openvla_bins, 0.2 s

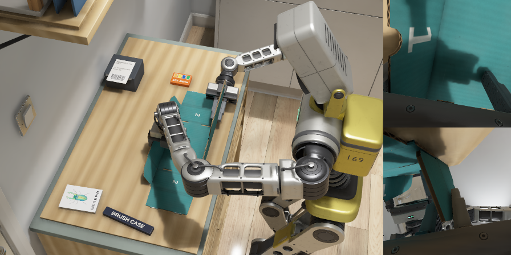R 86 -35 1814, -24 89 -39, 97 20 -16, 14. L -76 82 1774, -1 63 78, 97 20 -15, 109. Base. Camera 1452, 0 -63 -78

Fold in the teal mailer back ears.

128 128 128 126 127 128 19 128 128 128 128 128 128 255 128 128 128
